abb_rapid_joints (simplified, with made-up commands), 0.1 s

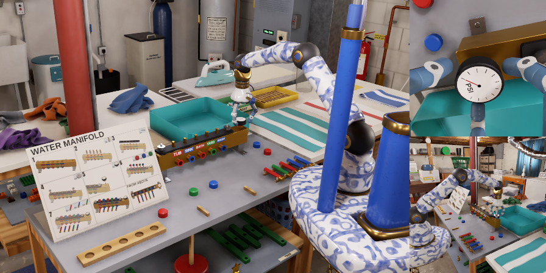R joints -16 46 10 68 -8 68 -46, 596 210 146, 0 0 -100, 30 95 -1, 61, tips 0 -39 146, 33 19 147, -33 19 147. Torso joints 580. Base. Camera -1051 790 856, 88 -23 -41, -24 -97 2
MoveAbsJ [-16.1,45.7,9.6,67.6,-7.6,67.6,-46.4], v10, fine, tool0;
g_MoveTo 60.7;
Set_thumb [0.0,-38.7,146.4];
Set_index [32.8,19.0,146.5];
Set_middle [-33.2,19.5,146.9];
Set_torso [579.6];
Set_base [0.0,0.0,0.0];

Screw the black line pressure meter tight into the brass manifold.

MoveAbsJ [-12.4,46.3,16.1,67.5,-12.2,68.1,-72.8], v300, fine, tool0;
g_MoveTo 60.6;
Set_thumb [0.0,-38.5,146.3];
Set_index [32.6,18.9,146.5];
Set_middle [-33.4,19.2,146.9];
Set_base [0.0,-0.1,0.0];
